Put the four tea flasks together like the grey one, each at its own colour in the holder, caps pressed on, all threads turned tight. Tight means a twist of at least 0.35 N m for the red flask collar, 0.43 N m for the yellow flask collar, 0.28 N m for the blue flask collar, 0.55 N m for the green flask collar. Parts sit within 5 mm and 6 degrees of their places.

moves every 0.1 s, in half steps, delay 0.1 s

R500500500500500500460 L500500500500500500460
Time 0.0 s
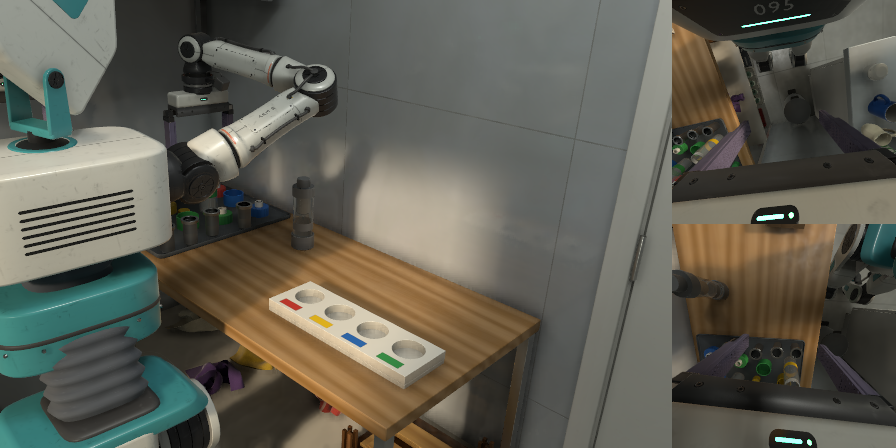C522 R427614608500600500424500435128e493561576 L352597544500600500424500435128e299542491

R500500500500500500460 L493510492500500500460
R500500500500500500460 L483524480500500500460
L471540469
R500500500500500500460 L461554459
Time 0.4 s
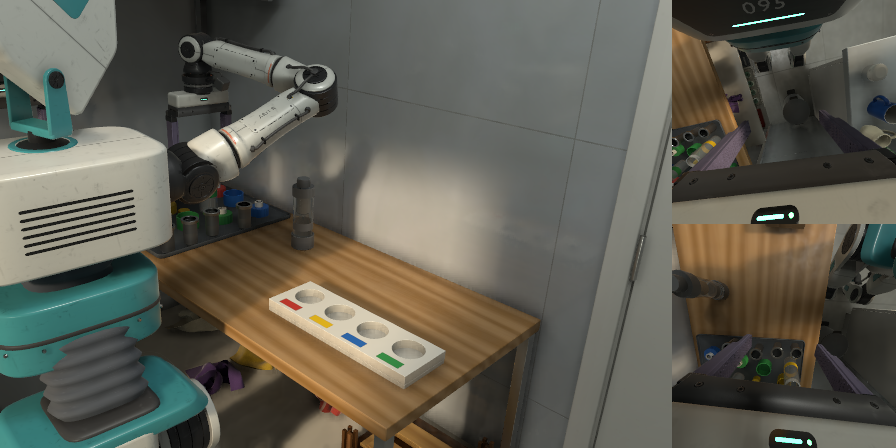C522 R427614608500600500424500435107e493561576 L350600541500600500424500435122e297543490

R500500500500500500472 L455564452500500500463
L455566449e452530450
L456562450
L461556454
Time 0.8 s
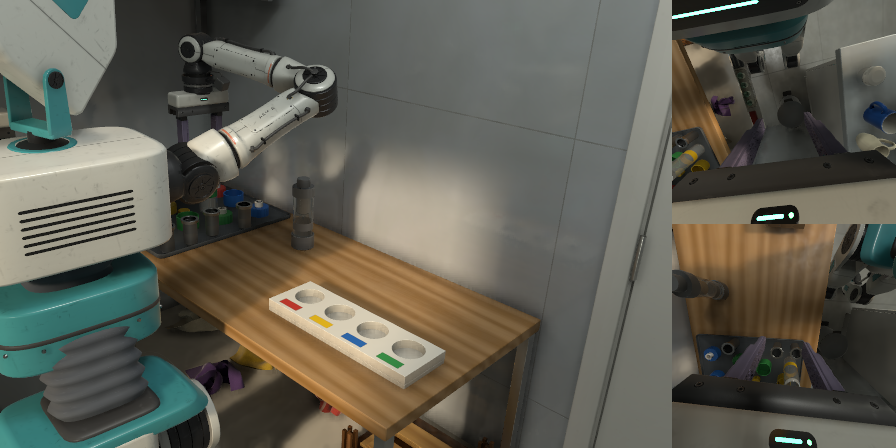C522 R427614608500600500424500435068e493561576 L340614531500600501424501435074e286549480

L468546463
L476534473
L485520485
hold
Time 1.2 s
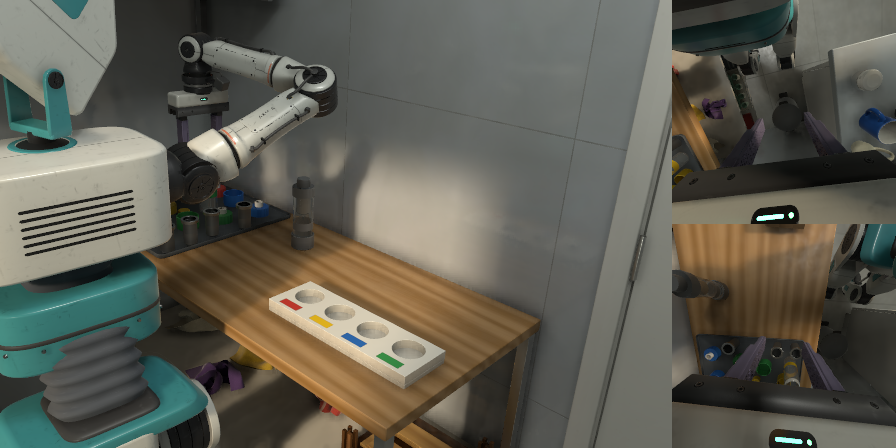C522 R427614608500600500424500435068e493561576 L333624523500600501424501435074e279556472

hold
L500500500
hold
B499500500
B492500500
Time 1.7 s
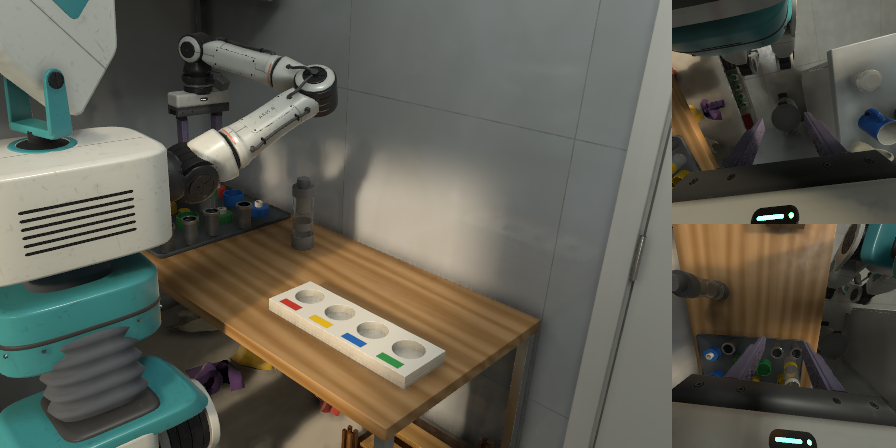C522 R427614608500600500424500435068e493561576 L333624523500600500424500435074e278557471

B484500500
B483500500
hold
B499500497
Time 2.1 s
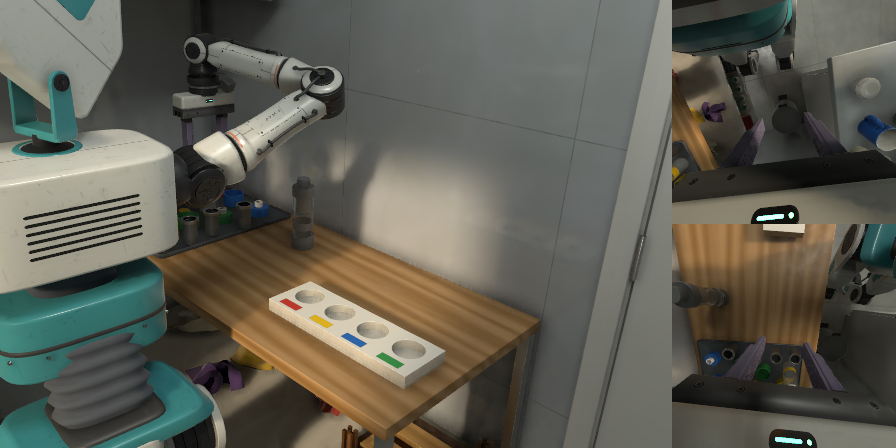C522 R431614603500600500424500435068e497561572 L337624518500600501424500435074e282557467

L495502504498500499500 B501500492
B501500486
B500500481
B500500475
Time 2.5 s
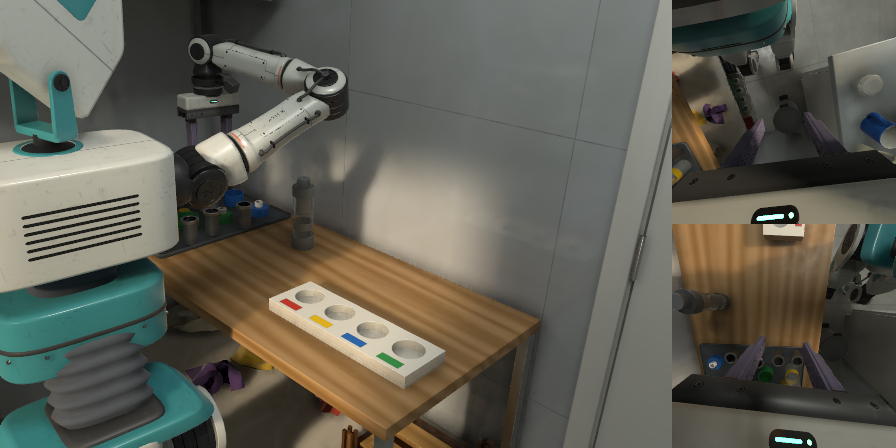C522 R434614603500600500422500438068e499561569 L338624521500600500422500438074e282557470

L501500503 B500500470
B500500465
B500500461
B500500456
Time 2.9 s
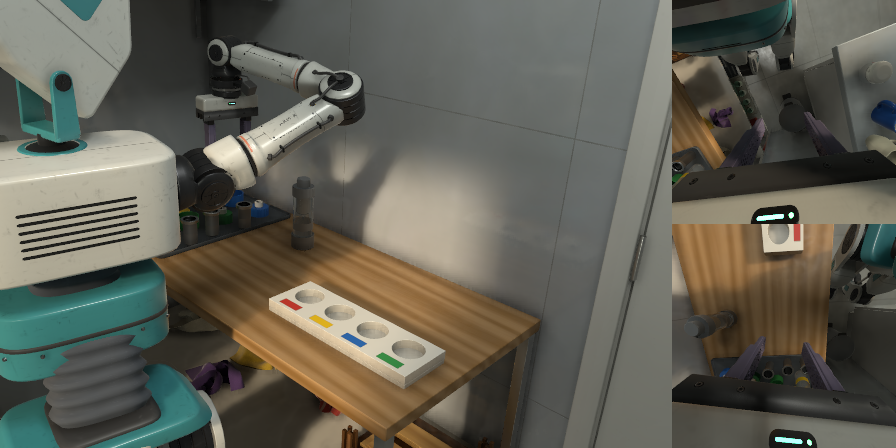C522 R446614599500600500416500445068e506561561 L342624527500600500416500445074e282557481

R501500498 B500500451
R503500499 B500500447
B500500443
B500500439
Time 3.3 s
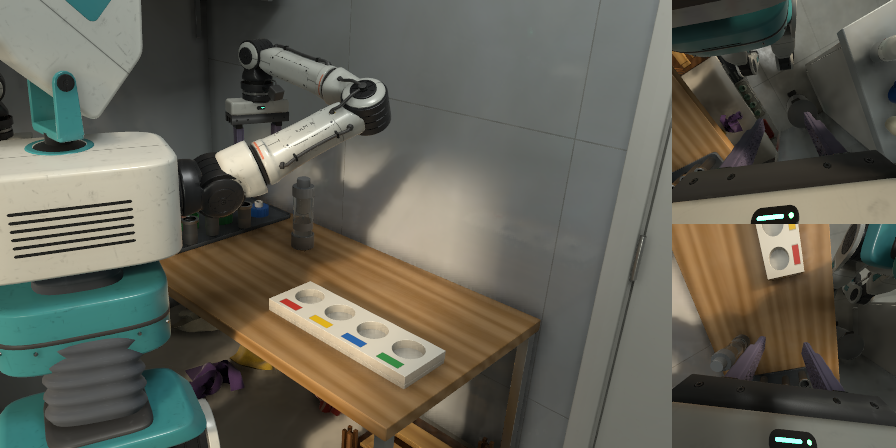C522 R464614591500600500409500459068e517562544 L350624536500600500409500459074e283557499

B500500435
B500500431
B500500428
B500500425
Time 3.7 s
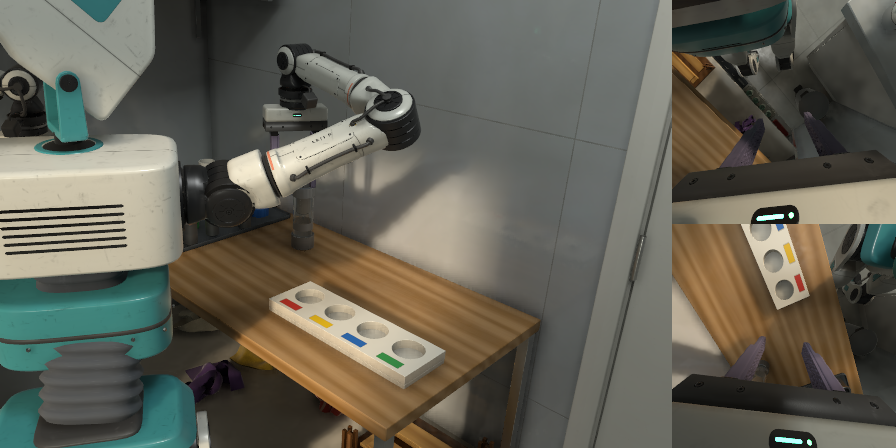C522 R485614577500600500402500478068e528562521 L363624545500600500402500478074e289557522

B500500423
B500500421
R501500498 L502500501 B500500419
B500500417
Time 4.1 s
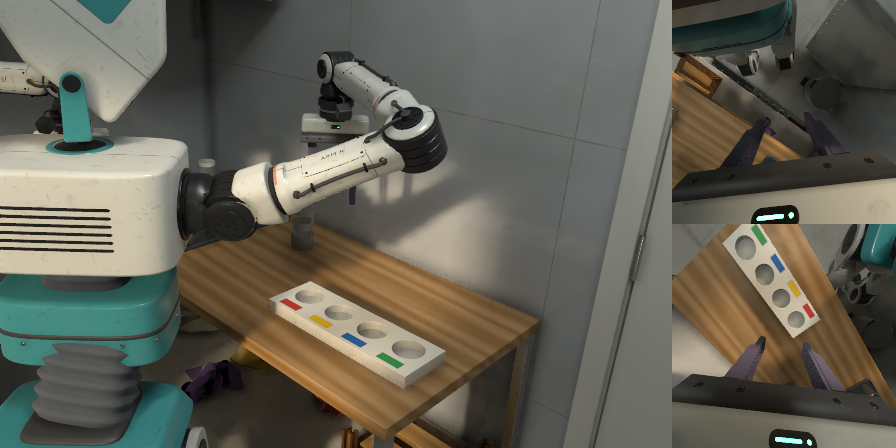C522 R506614554500600500400500502068e534562490 L379624553500600500400500502074e302557547

B500500416
B500500416
B500500415
B500500414
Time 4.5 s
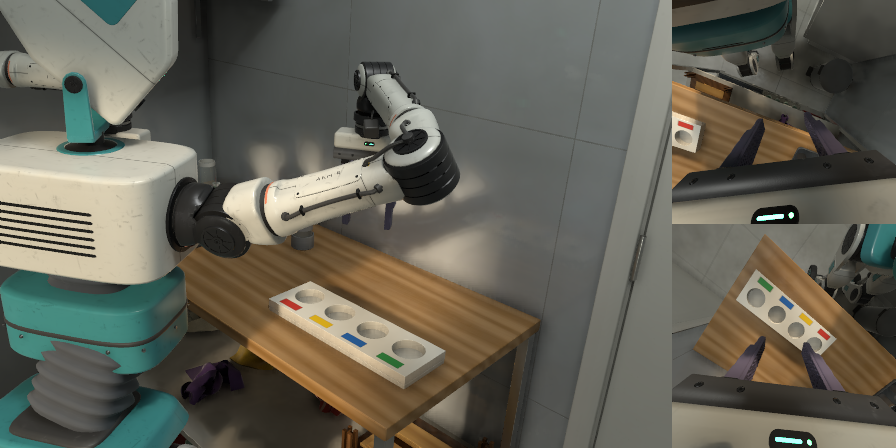C522 R521614525500600500404499527068e532562456 L399624557500600500404500527074e323556571

B500500414
B500500415
B500500417
B500500418
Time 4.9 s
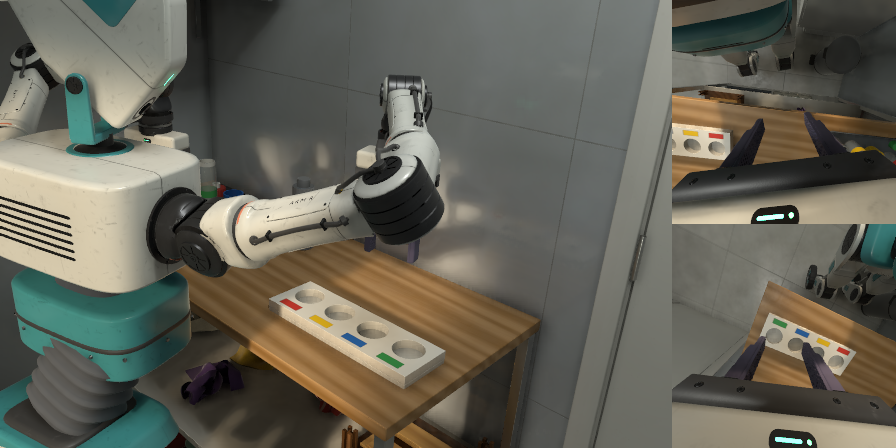C522 R529614493500600500414499551068e522562424 L419624555500600500414500551074e349556588

B500500419
B500500420
B500500423
B500500425
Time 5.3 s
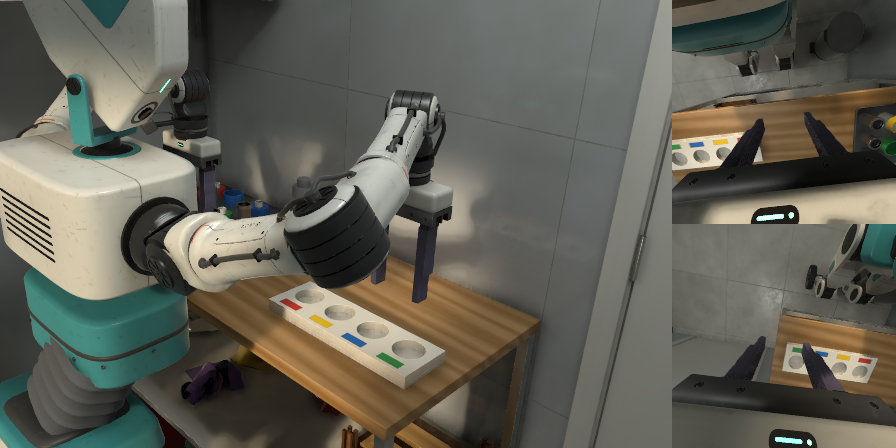C522 R528614462500600500429499571068e504562396 L437624549500600500429500571074e377556598

B500500428
B500500431
B500500435
B500500439
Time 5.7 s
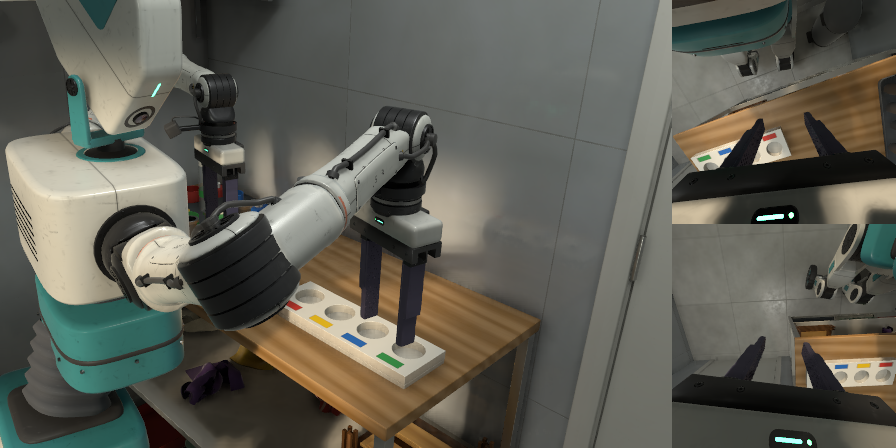C522 R522614435500600501446500584068e483562376 L451624540500600500446500584074e404556601

L499500502 B500500442
B500500446
R501500503 B500500451
B500500456
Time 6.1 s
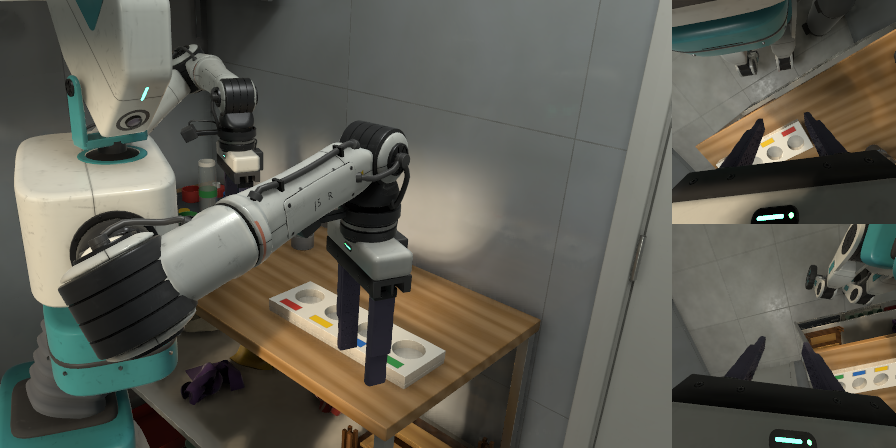C522 R512614415500600500462500592068e463562363 L460624531500600500462500592074e425557599

B500500460
B500500465
B500500470
B500500475
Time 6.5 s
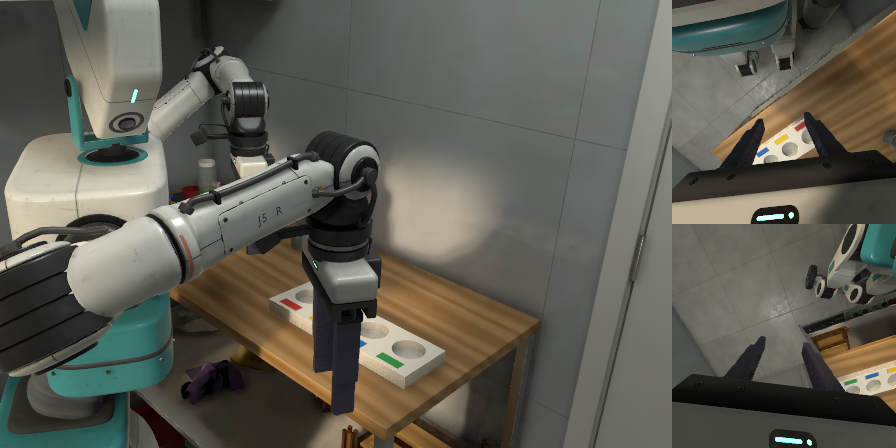C522 R504614403500600500473500596068e448562357 L466624524500600500473500596074e440557595

B500500480
B500500486
R502500501 L499500502 B500500492
hold
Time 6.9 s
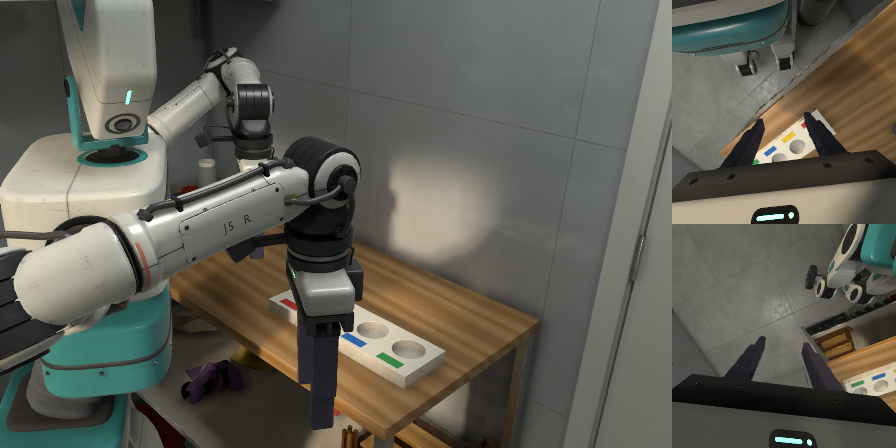C522 R499614398500600500478500598068e440562354 L468624520500600500478500598074e447557593

hold
hold
hold
L500498500
R500490500e500490500 L500490500e500490500
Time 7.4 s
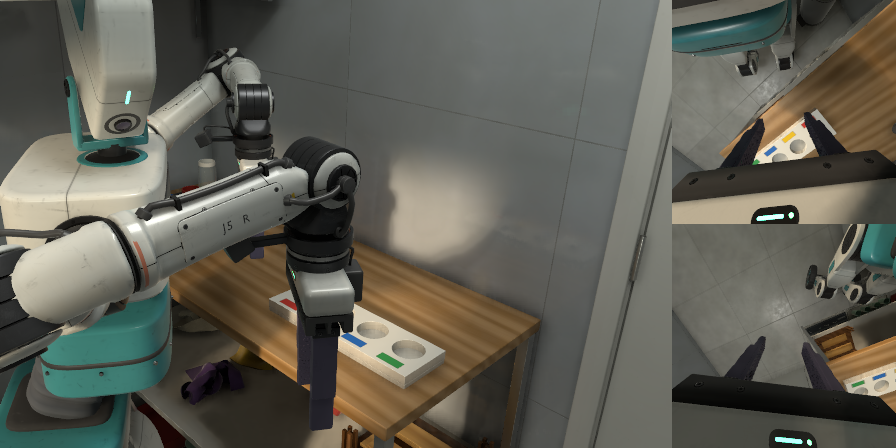C522 R500614398500600500478500598068e440561354 L468624520500600500478500598074e448557593

R500474500e500474500 L500474500e500474500
R500462500e500462500 L500462500e500462500
R500460500e500460500 L500460500e500460500
R500468500e500466500 L500468500e500466500
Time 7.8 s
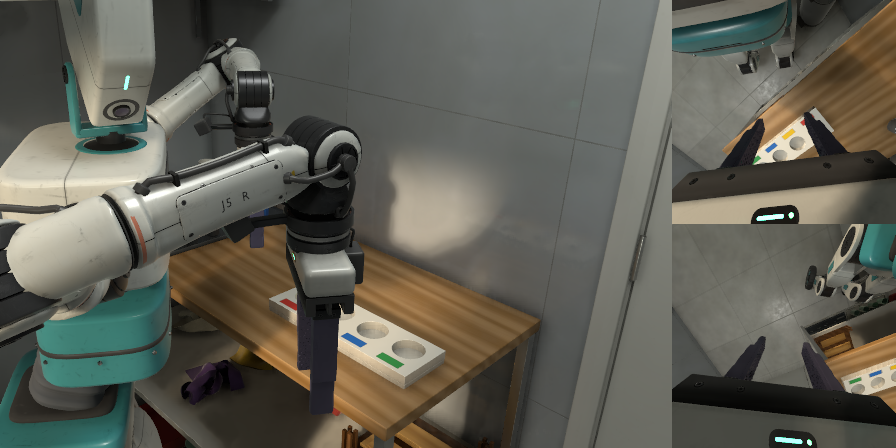C522 R500608398500600500478500598068e440556354 L468617520500600500478500598074e447552593

R500484500e501482498 L500484500e502482501
R500496500
hold
hold
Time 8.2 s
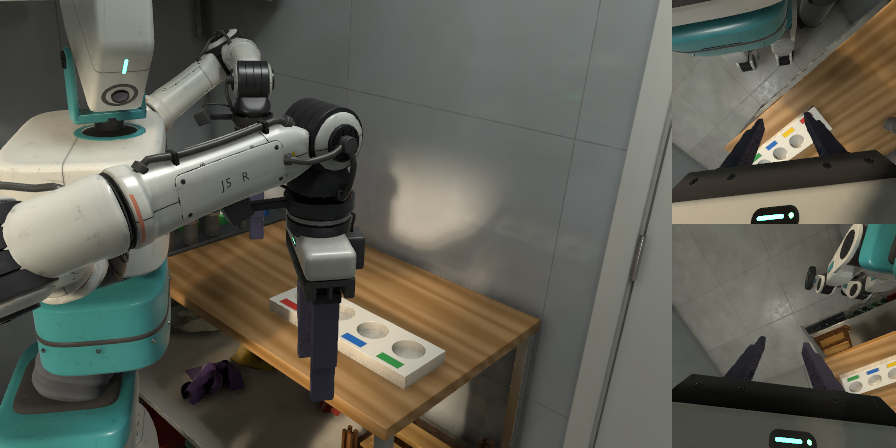C522 R500605398500600500478500598068e440552354 L468614520500600500478500598074e448547593

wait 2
R501502498
R505510496498496499500
R512522490496492498500
R517534484497488496500
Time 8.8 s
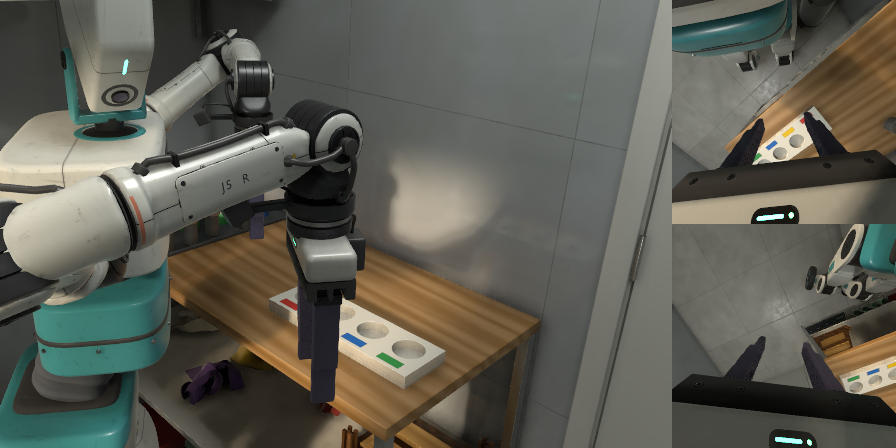C522 R500606397500600500477500597068e440552354 L468614520500600500478500598074e448547593

R522548480496482495500e506526492
R527560478494476494500
R530572477489470494500
R534582479488464493500
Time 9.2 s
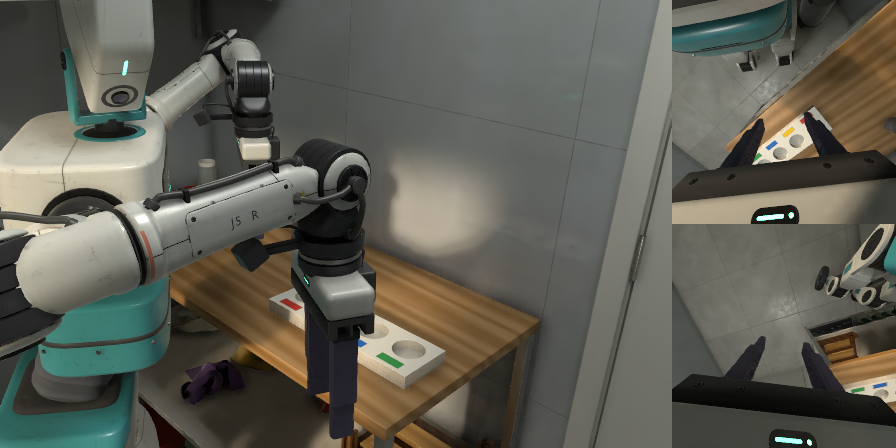C522 R505616393503600497465504593068e442558352 L468614520500600500478500598074e448547593

R533590484489456492500e516552491
R535596494489448490500e516562491
R539598507488440489500e520568492
R548594525486432484500e522572496
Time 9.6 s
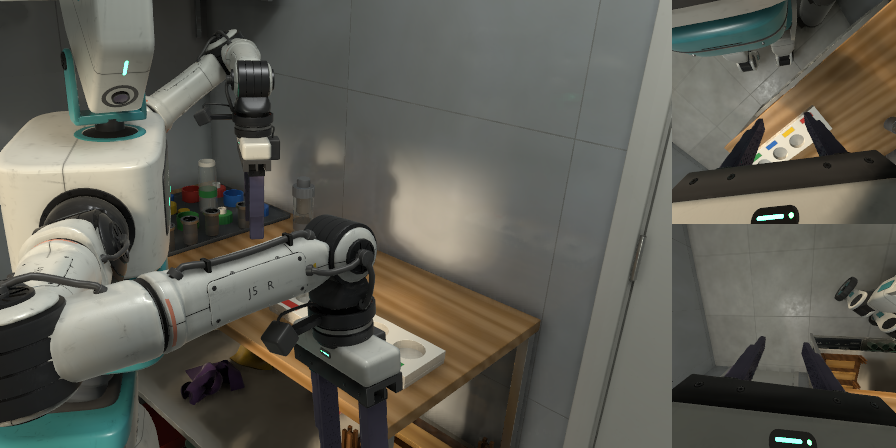C522 R512635390511599491437514576068e446570349 L468614520500600500478500598074e448547593

R559584547487420477500
R572566574489410469500e524576506
R580544601488406462500e526576511
R584518624486404454500e531572519
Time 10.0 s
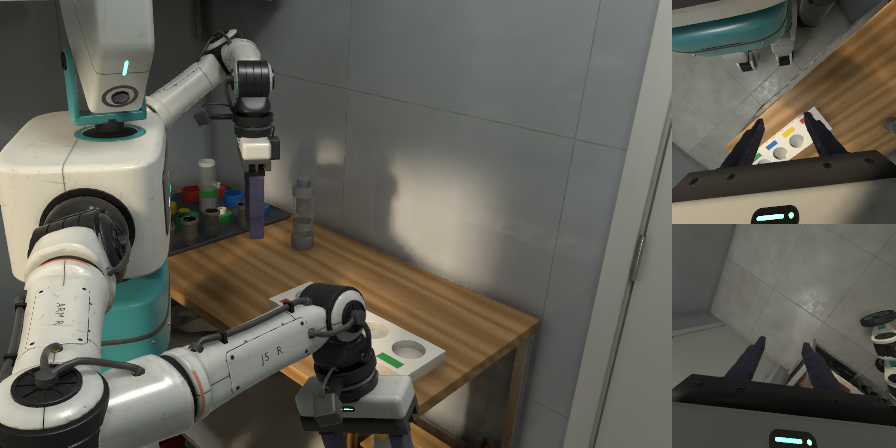C522 R524654399532595494409532527068e451587350 L468614520500600500478500598074e448547593

R576500640483402450500e531568523
R560486647478404448500e532566528
R542476647473408445500e529558527
R523472641469412443500e527548530
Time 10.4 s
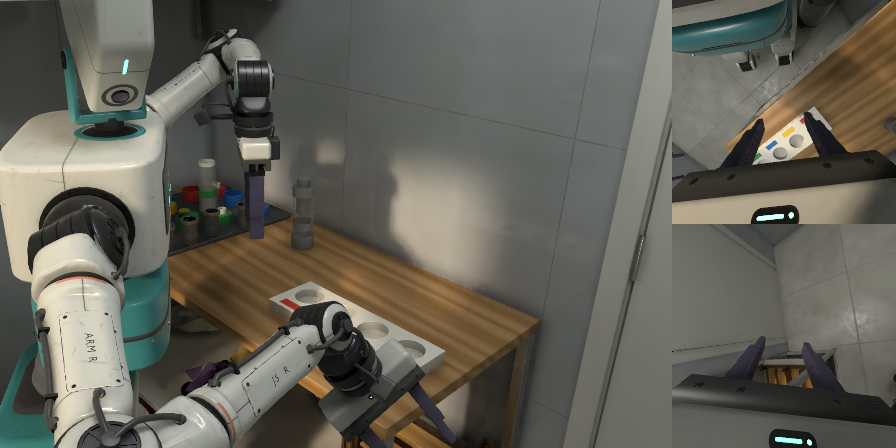C522 R540656428559579516432560458068e458603355 L468614520500600500478500598074e448547593

R506470634465420443500e529540531
R492472627465426443500
R481472617465432443500
R471472607465440446500
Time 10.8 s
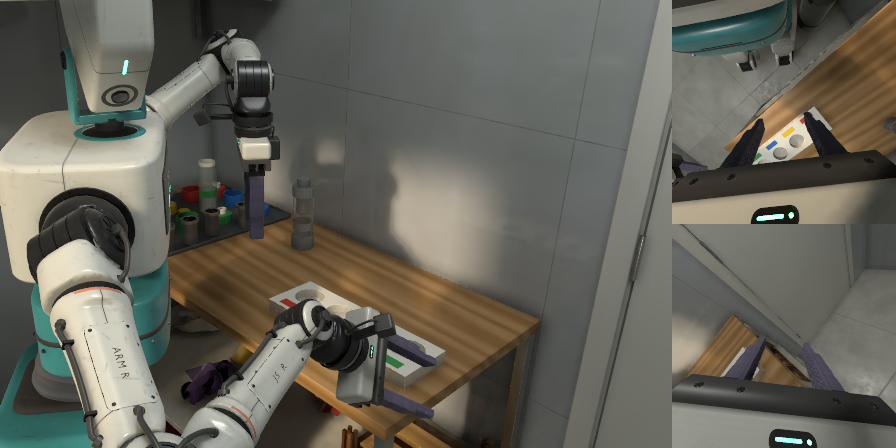C522 R542650458571558540498558418068e465613362 L468614520500600500478500598074e448547593

R465472599469446447500
R462472589473452452500
R462474575478460457500
R465478563481466463500
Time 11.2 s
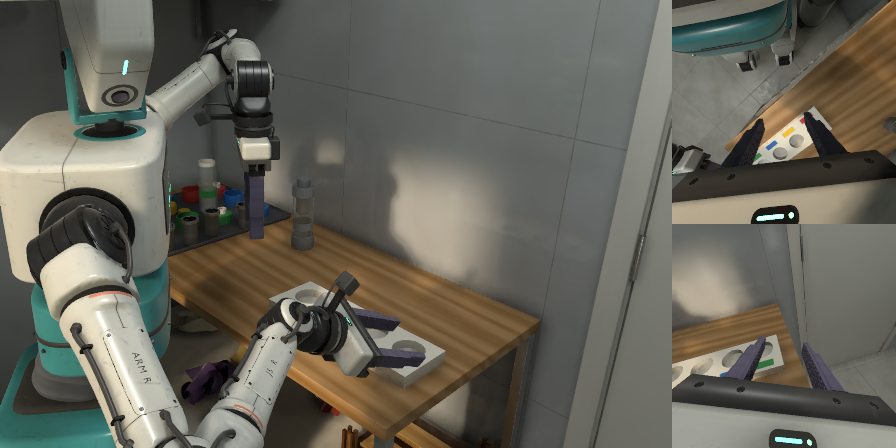C522 R535644480570541558551527418068e469619368 L468614520500600500478500598074e448547593

R468482551486472470500
R473486538492480477500
R482490525494488486500
R492494511497494494500
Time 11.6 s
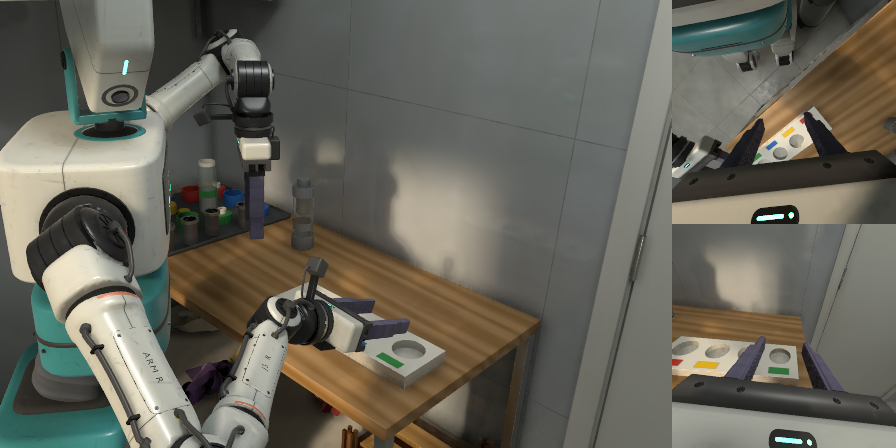C522 R528640492566532568571503429068e472621372 L468614520500600500478500598074e448547593

R498498504499498497500
hold
hold
hold
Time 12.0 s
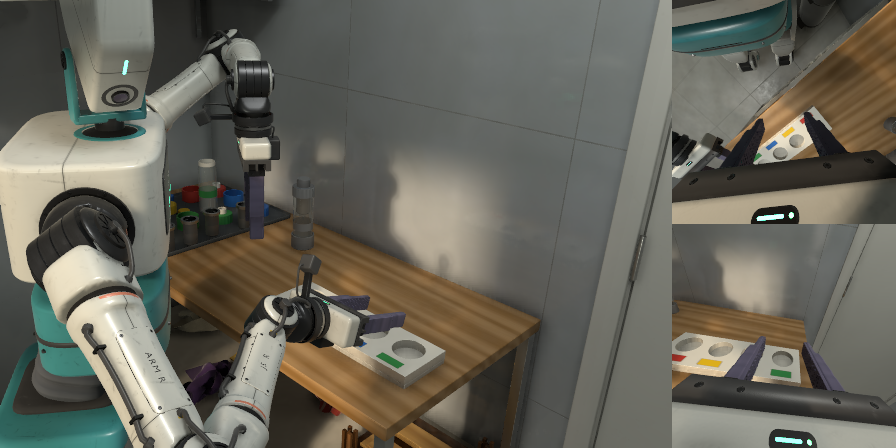C522 R527639493565531569573500431068e472621372 L468614520500600500478500598074e448547593

R500504500 L500480513500498500500
R500510500 L500464530500494500500
R500512500 L500466559500488500500
R500510500 L503478588500482500500e436520557
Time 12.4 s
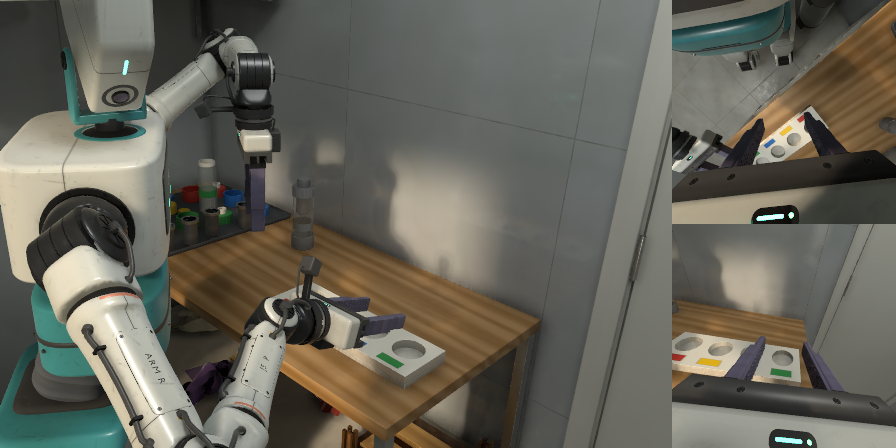C522 R527640493565531569573500431068e472621372 L468610523500600500476500597074e445547595

R500506500 L504488604500476500500e425530560
L506496609500474500500e428540555
L507500610502474501500e432542548
L510502609502474501500e437538537
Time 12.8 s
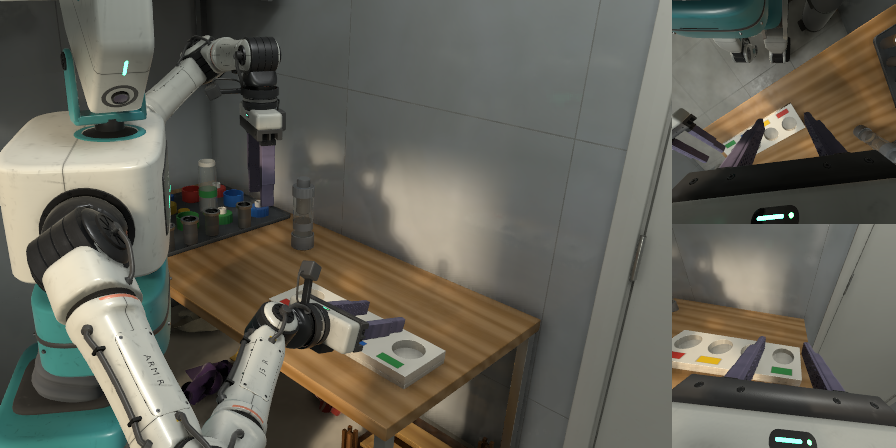C522 R527642493565531569573500431068e471622372 L469607544500600499461501592074e430554608

R500502500 L513504609503472499500e441536530
L513506609503472499500e447536524
L514508609502472501500e454534519
L514512609502474501500e461530513
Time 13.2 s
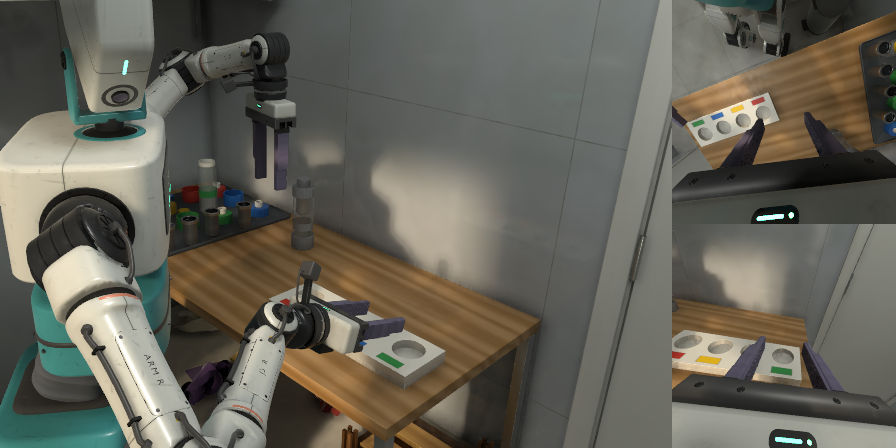C522 R527642493565531569573500431068e471622372 L471608568500600499443501582074e416562615

L516518603503478499500
L515524592503480499500
L512532572503486499500
L511536549503494499500
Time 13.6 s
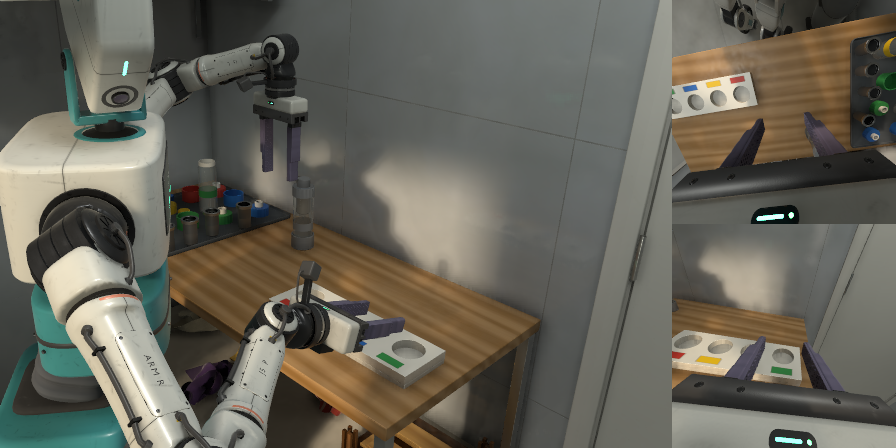C522 R527642493565531569573500431068e471622372 L474612590500600499429501571074e409569617

L507534526
L503526511
L501516503
hold
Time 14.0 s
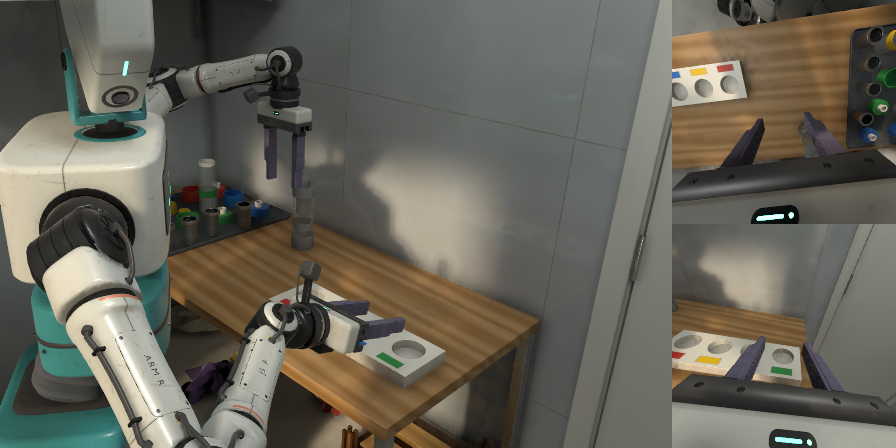C522 R527642493565531569573500431068e471622372 L476619597500600499427500569074e407572618

hold
hold
hold
L500486513500496500500
L496478529500494500500
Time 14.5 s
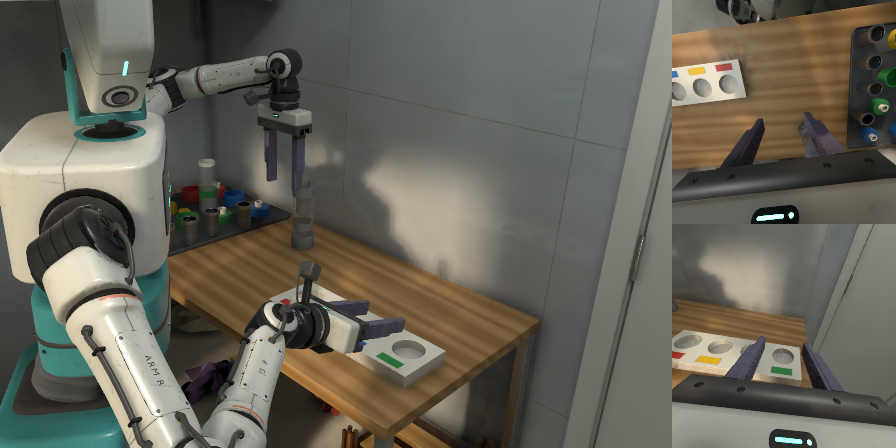C522 R527642493565531569573500431068e471622372 L476619597500600500427500569074e406572618

L488494553500486500500
L478520572500478500500
L461538581500472500500
L450546582502468501500
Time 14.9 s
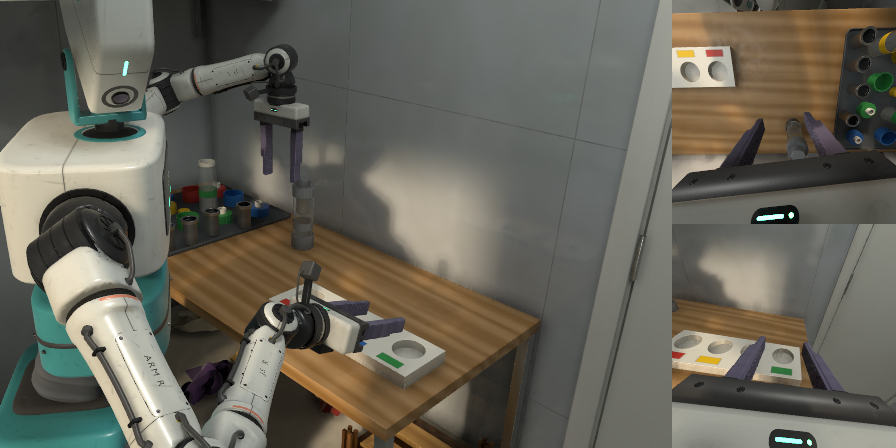C522 R527642493565531569573500431068e471622372 L472620610500600499419501559074e402575619

L439548576502466501500
L431548570500464500500
L423544564500464500500
L417540558502464501500
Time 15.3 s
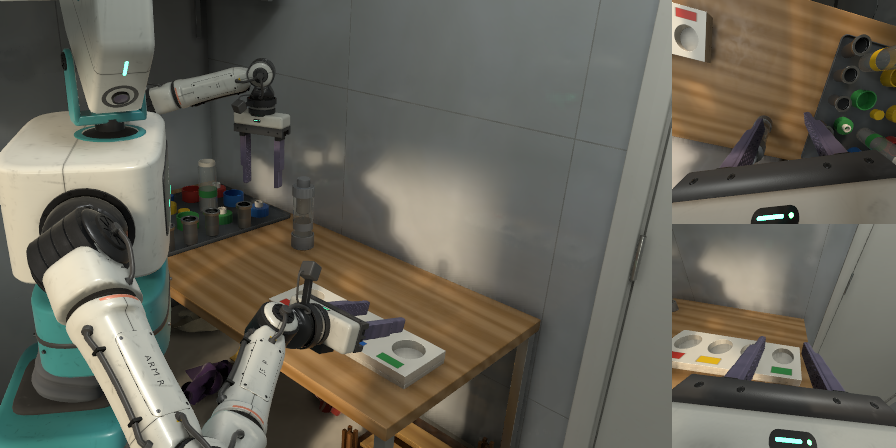C522 R527642493565531569573500431068e471622372 L458630626500600499406501535074e388583618

L412536551502462501500e431542477
L409534547502462501500
L409532544500464500500e436528471
L404532544499464502500e434508467
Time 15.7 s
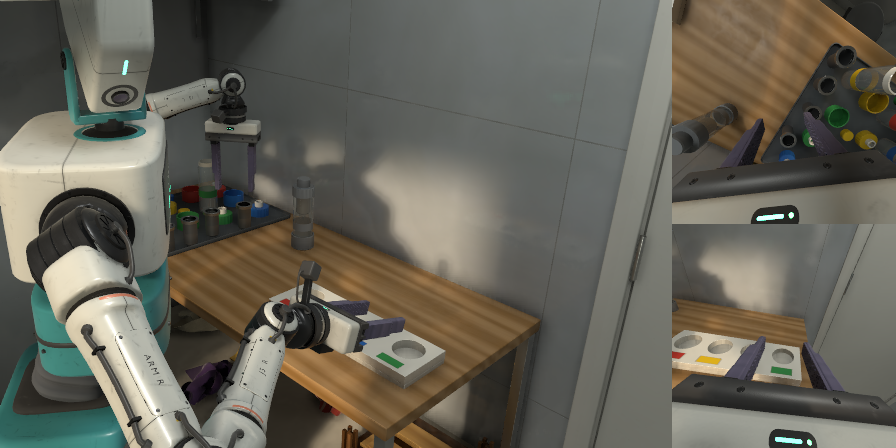C522 R527642493565531569573500431068e471622372 L439638637500600500400500508074e373591613

L402530543502464501500e429490463
L403532542502466501500e434476463
L410534541502470501500
L422538540500476500500
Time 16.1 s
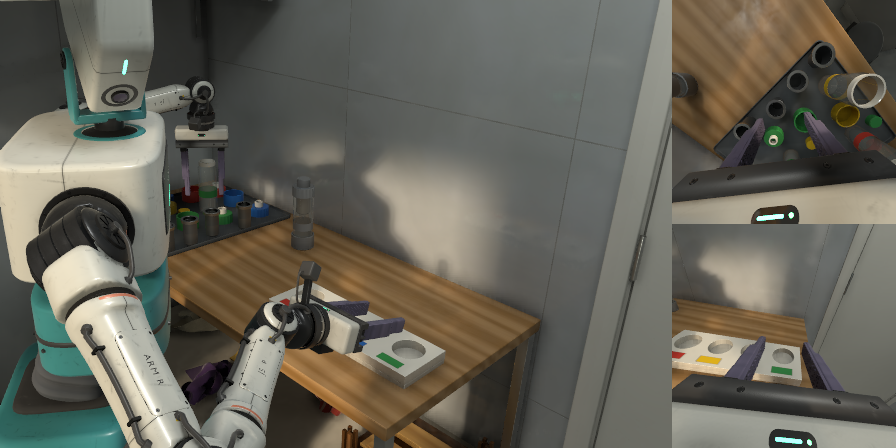C522 R527642493565531569573500431068e471622372 L418645647500600500402500481074e358590605

L442544533500484500500
L463546523502492501500
L482540513
L494528503
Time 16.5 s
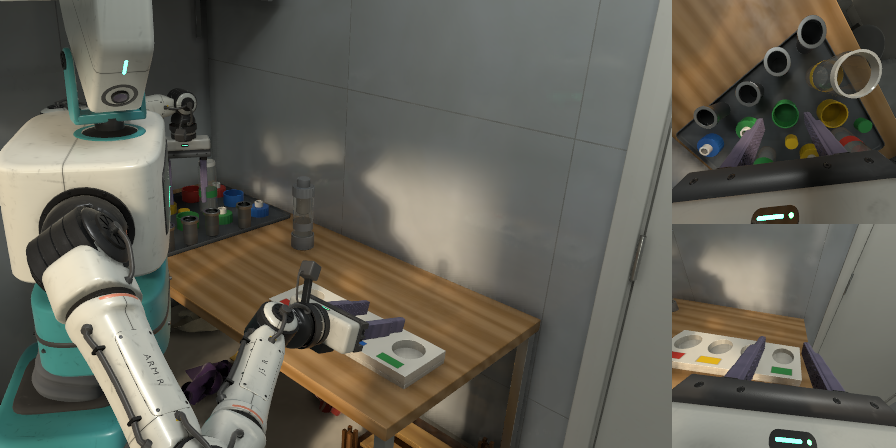C522 R527642493565531569573500431068e471622372 L407655653500600500404500471074e353590601

L497514501
L500506500
hold
hold
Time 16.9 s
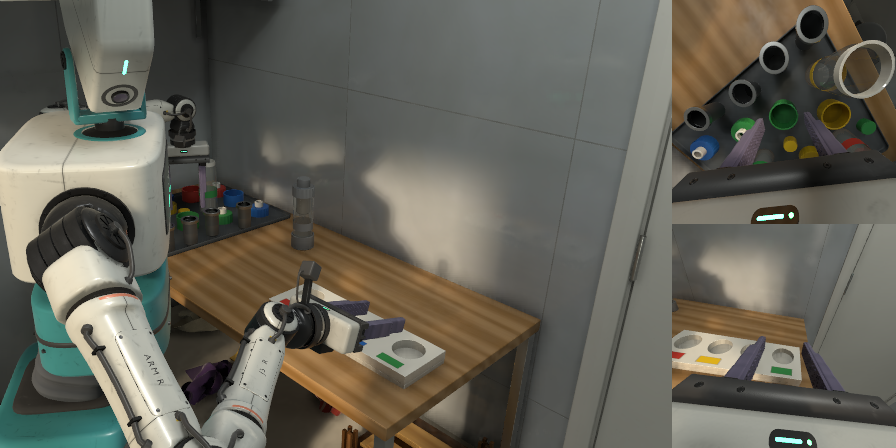C522 R527642493565531569573500431068e471622372 L406658654500600500404500471074e352590601

hold
L501512498
L501526498e502508501
L501532498e504512502
L500530500
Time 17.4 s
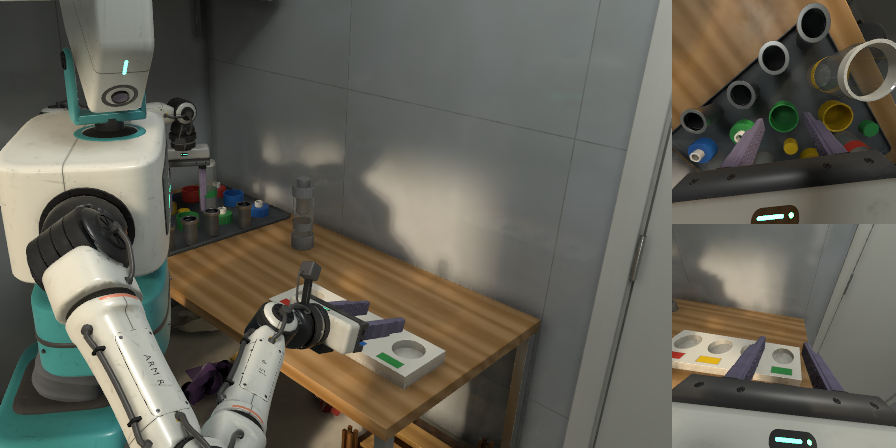C522 R527642493565531569573500431068e471622372 L406660653500600500404500471074e352591601

L500524500
L500516500
L500508500
hold
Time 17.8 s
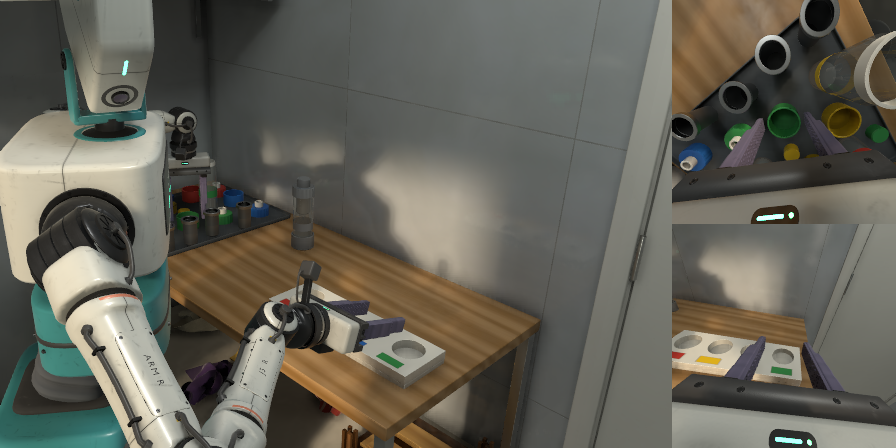C522 R527642493565531569573500431068e471622372 L406666653500600500404500471074e352592601

hold
L500500500500500500473
hold
hold
hold
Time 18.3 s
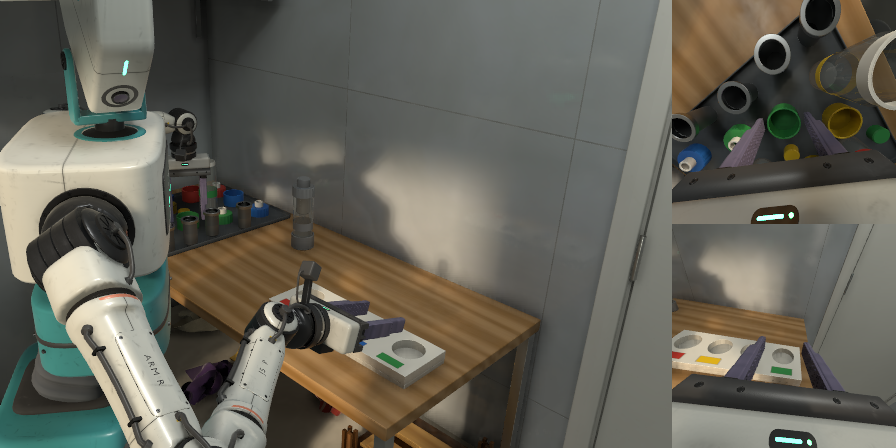C522 R527642493565531569573500431068e471622372 L406666653500600500404500471072e352592601

hold
hold
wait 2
L500474500
L501444498
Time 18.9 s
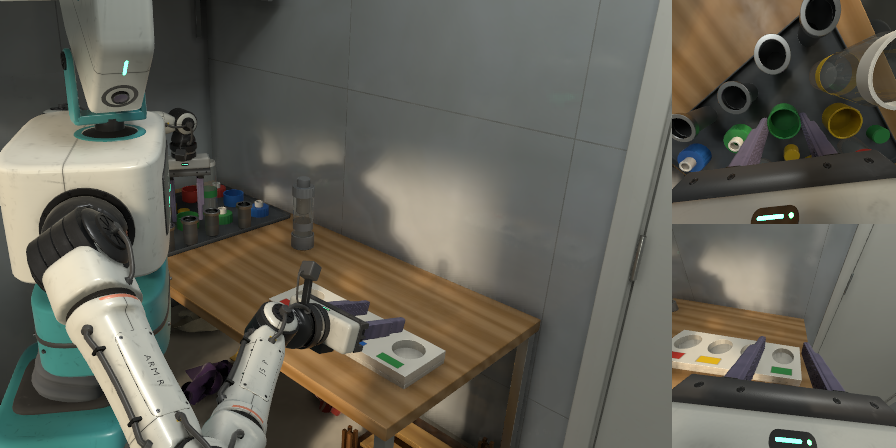C522 R527642493565531569573500431068e471622372 L406665653500600500404500471058e352592601

L505424491e498496499
L509418482497502501500e500498500
L517424473
L525436461499502502500e499478502
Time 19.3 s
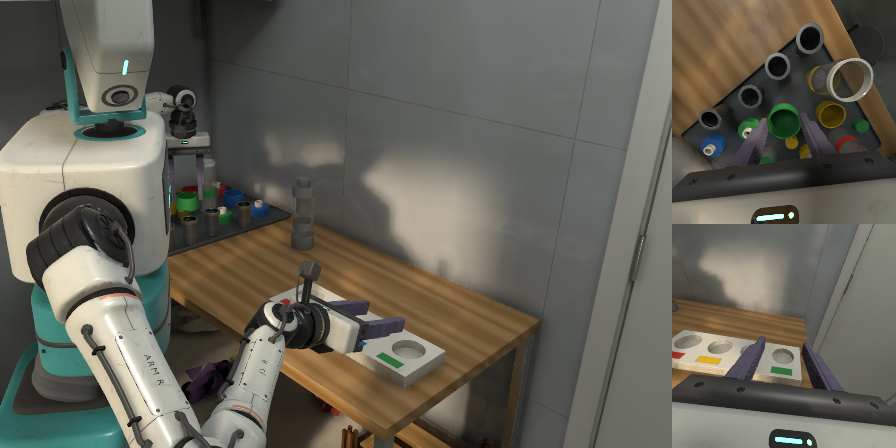C522 R527642493565531569573500431068e471622372 L408649651500600500404500472058e352591601

L538450445500504500500e499472502
L551464430e501468503
L561478419498504499500
L567488416498504499500
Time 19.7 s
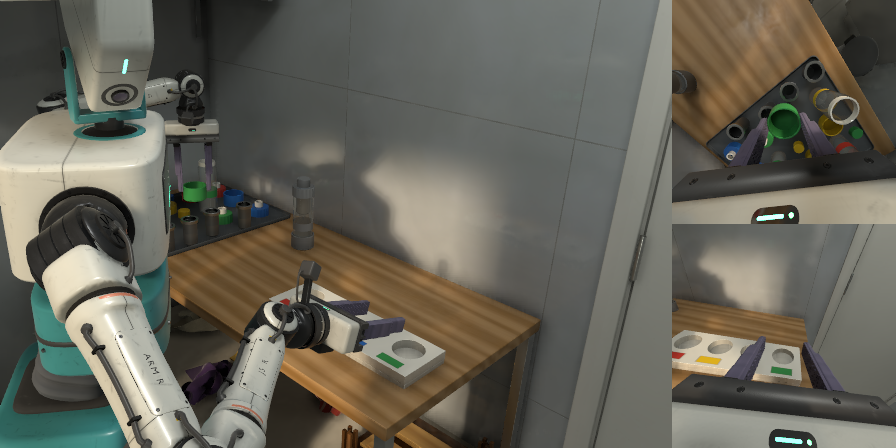C522 R527642493565531569573500431068e471622372 L417639638500600501403500474058e352585601

L571494418498504499500
L573498418498504499500
L573500418498504499500e550500533
L575500418498506499500e560504536
